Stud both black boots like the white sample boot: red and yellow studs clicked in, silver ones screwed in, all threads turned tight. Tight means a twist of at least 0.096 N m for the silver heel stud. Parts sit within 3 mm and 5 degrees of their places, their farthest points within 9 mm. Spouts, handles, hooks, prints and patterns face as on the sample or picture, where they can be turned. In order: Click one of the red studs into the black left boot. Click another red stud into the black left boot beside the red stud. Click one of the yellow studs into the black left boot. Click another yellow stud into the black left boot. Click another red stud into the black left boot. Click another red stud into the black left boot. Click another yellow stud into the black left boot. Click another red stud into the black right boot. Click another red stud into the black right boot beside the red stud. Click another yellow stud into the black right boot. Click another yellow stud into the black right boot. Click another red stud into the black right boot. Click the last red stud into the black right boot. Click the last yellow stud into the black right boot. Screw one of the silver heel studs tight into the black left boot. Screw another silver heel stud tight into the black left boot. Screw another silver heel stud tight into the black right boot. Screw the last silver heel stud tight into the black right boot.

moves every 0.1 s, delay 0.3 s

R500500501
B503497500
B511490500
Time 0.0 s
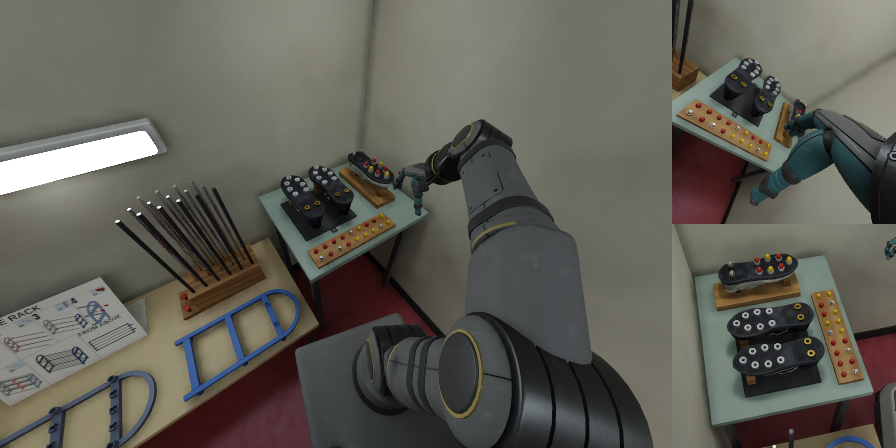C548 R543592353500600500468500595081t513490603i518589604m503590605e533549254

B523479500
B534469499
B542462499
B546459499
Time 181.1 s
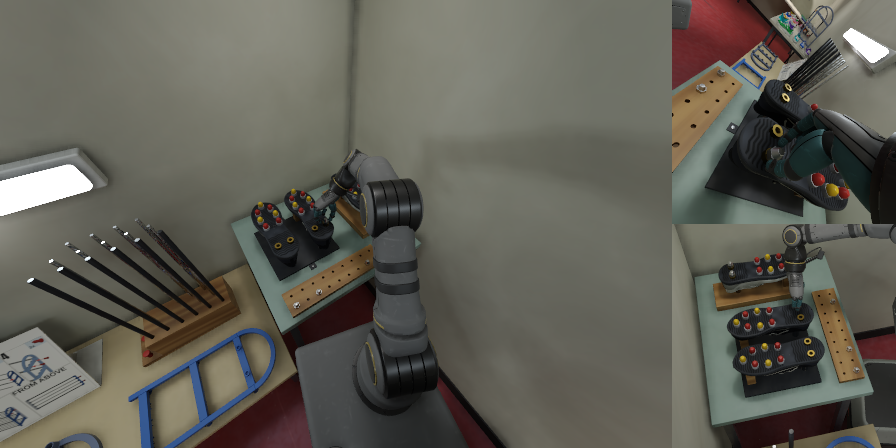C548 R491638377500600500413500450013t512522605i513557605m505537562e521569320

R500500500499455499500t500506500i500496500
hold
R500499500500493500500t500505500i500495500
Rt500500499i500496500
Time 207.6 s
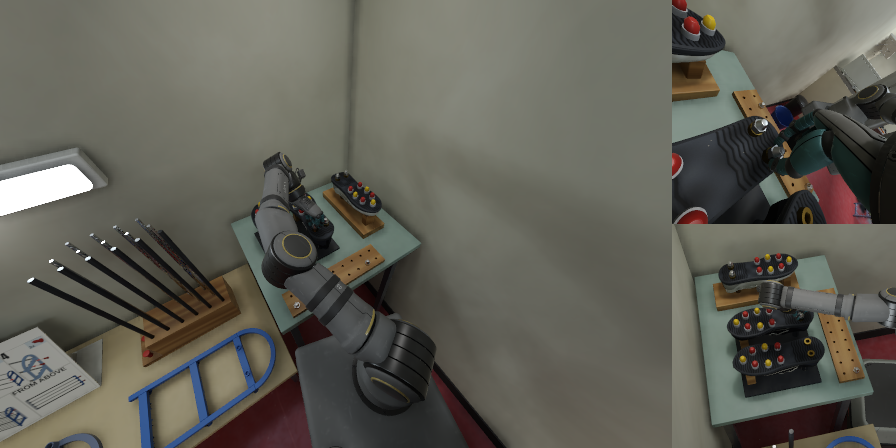C548 R483638371500600500582500443010t510524604i519555605m506538553e478591308

R501499499500432500500m499500505
R502499500500432500500i498499500
R502499500500432499500i499500500m500500502
R501499500501432499500i499500500m500500501
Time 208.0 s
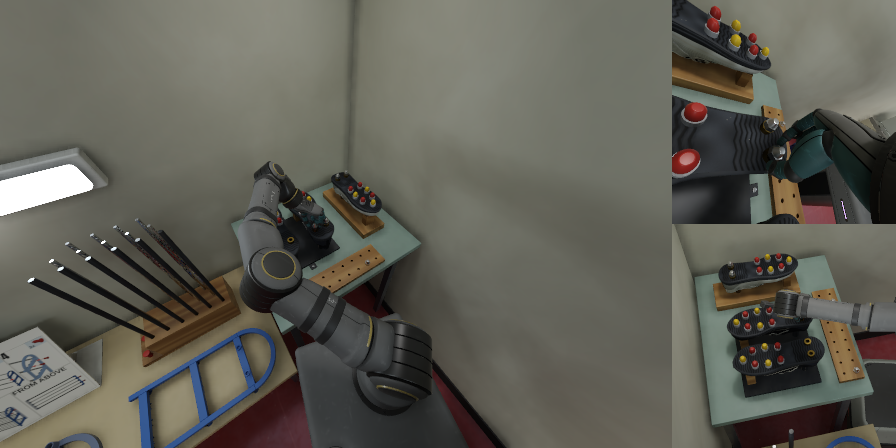C548 R482638371499600500600501506014t512521604i514558605m505537560e473584290

R501500500501431500500
R501500500500432500500
R501501500500436500500m500500501
R501501501500444500500
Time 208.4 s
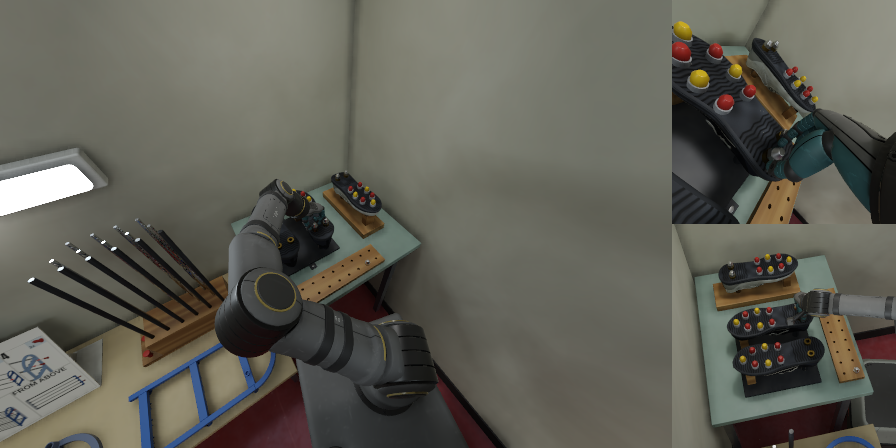C548 R483637371500600499564501577014t512521604i513558605m505537562e480568275

R500501501501451500500
R500499501501456501500
R500498501501460501500
R501496501500462501500
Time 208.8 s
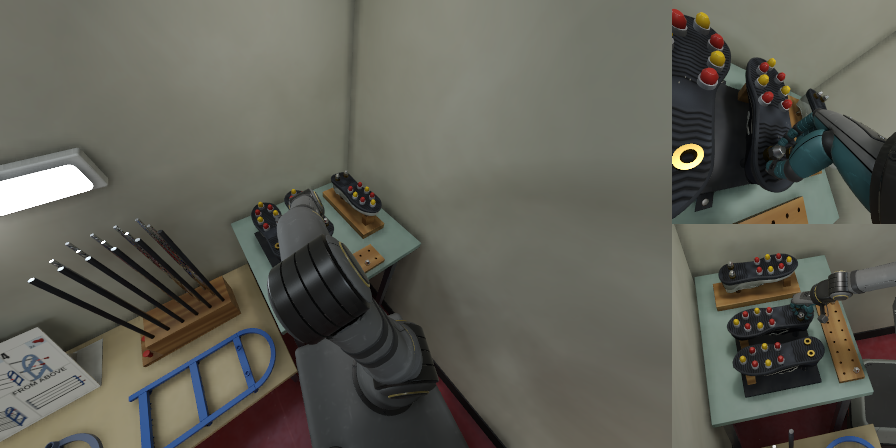C548 R483638371501600499498501600014t512521604i513558605m505537562e502552279

R501497501500464500500
R500498501500459500500
R500499501500451500500
R500499501500442501500e497510530
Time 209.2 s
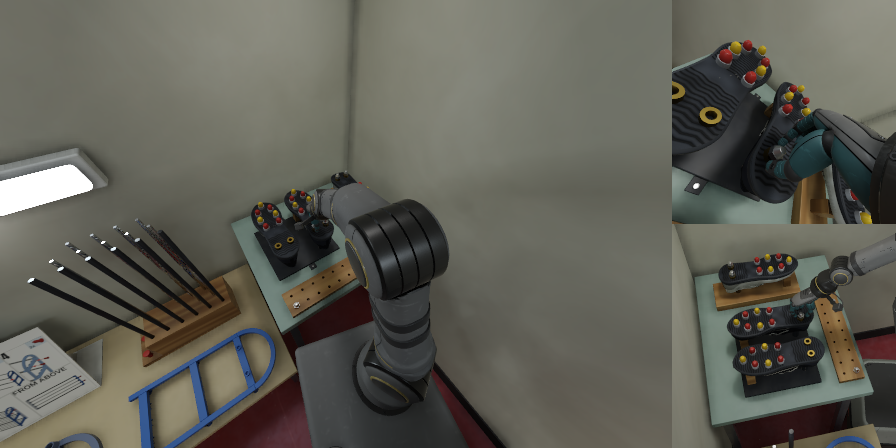C548 R483638371501600499453501588014t512521604i513558605m505537562e518549286

R500500501500436501500
R500500501500433501500
R501501501500432500500
R501501501499432500500
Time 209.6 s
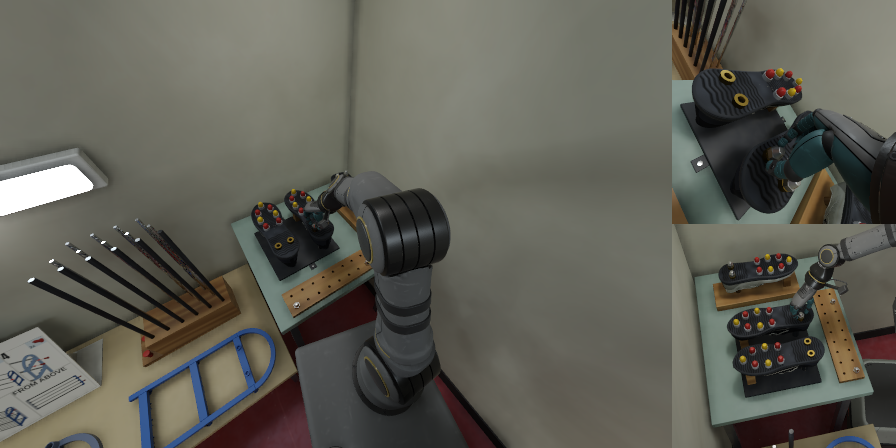C548 R482637371501600500410501543014t512521604i513558605m505537562e518552295

R501501500499432500500
R501501500499433500500
R501500499499433500500
R500500499499433500500e481541529
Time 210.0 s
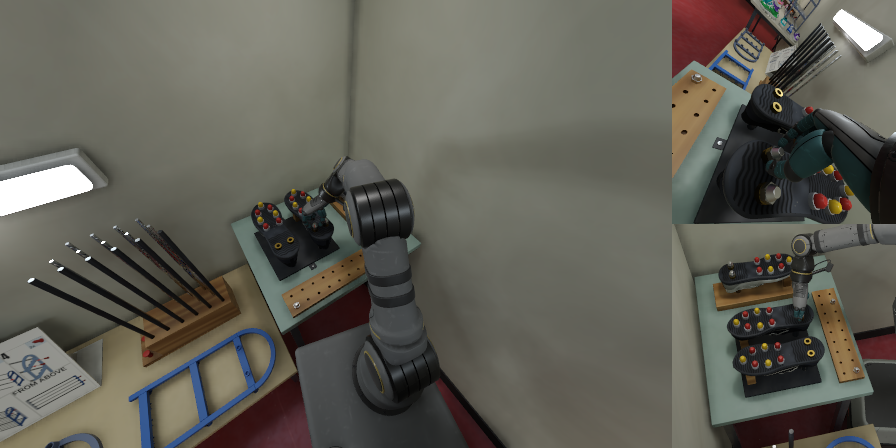C548 R482638371501600501407501463014t512521604i513558605m505537562e515562311

R500500500500433500500
R500500500500441500500t501504500i500495500
R500500500500462500500t501505500
R500500500500482500500i500494500
